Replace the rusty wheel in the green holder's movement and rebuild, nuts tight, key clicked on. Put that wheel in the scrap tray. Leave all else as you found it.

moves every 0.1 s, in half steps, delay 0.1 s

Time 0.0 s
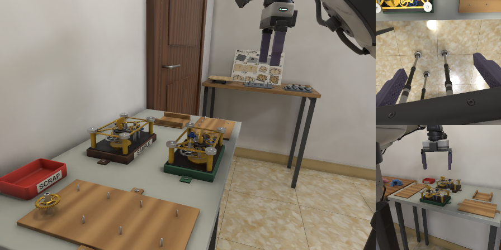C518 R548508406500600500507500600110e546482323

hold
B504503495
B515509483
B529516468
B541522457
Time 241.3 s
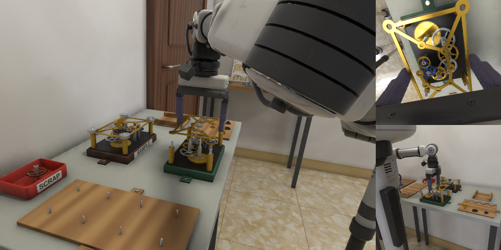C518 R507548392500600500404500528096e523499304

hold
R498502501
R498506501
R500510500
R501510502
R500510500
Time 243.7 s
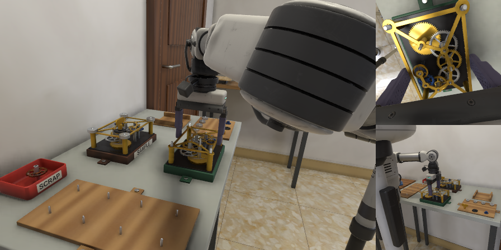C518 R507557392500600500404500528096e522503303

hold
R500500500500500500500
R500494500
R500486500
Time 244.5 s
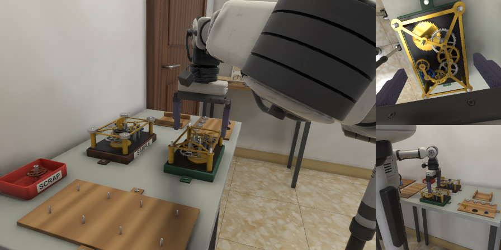C518 R507550392500600500404500527110e522500304

R501476572500480500460
R500488589500472500460
R502494595502466499460e451494589
R502502593500466500460e450514587
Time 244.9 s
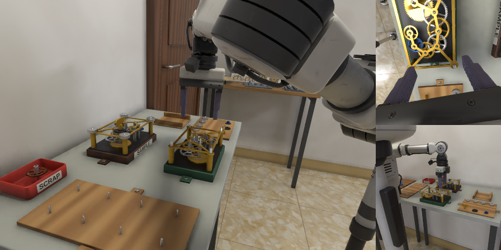C518 R507545408500600500401500511070e516493316

R501510587500466500466e462506584
R501514584501464502500
R502520585501464502500e472510580
R501532587501464502500e468532585
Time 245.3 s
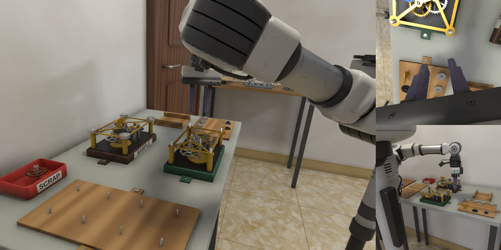C518 R508547427500600499401500484032e508493335

R499550580502468499500e475532577
R502562567502474499500e483526564
R501560545501482502500e489524544
R500550522501490502500
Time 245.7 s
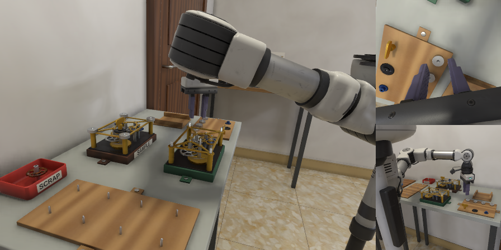C518 R508558443501600499407500463032e502499352

R500532507
R500512500
hold
hold
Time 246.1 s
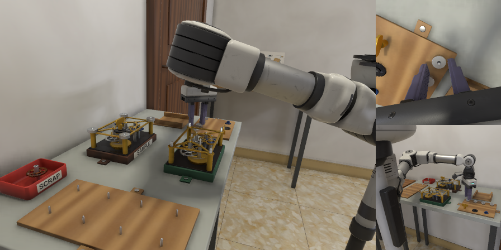C518 R508564445500600500408500460032e501502355

R500500500
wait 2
R500510500
R500522500
R500526500
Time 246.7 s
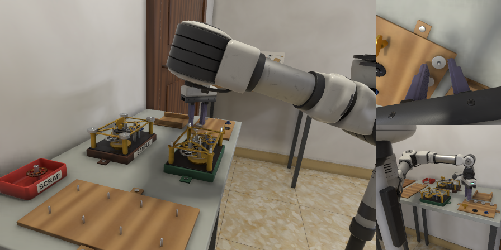C518 R508565445500600500408500461032e501503355

R500522500
R500512500
hold
hold
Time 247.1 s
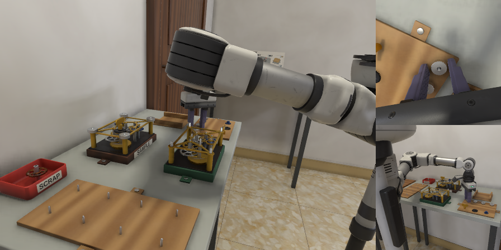C518 R508569445500600500408500461032e501505355

R498500501500500500488
hold
R500500500
hold
hold
